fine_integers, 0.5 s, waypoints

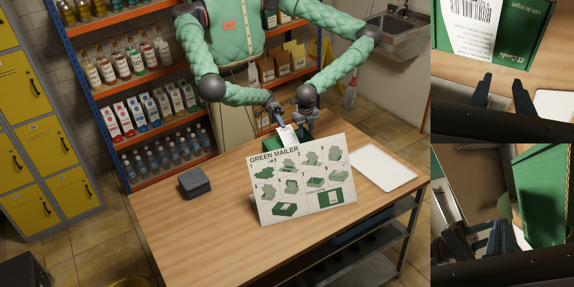R 582 12 949, 96 -7 -26, -26 2 -97, 0. L 695 70 961, 0 0 -100, 5 100 0, 36. Base. Camera 1894 -669 2058, -76 19 -62, 35 92 -15
58167,1155,94912,-13568,14608,-11171,0,69524,6950,96058,744,31373,-43,3602,0,0,0

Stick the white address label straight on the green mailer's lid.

58101,1114,92822,-13571,14610,-11169,16,69231,5407,95939,745,31373,-41,3602,2,-8,-3
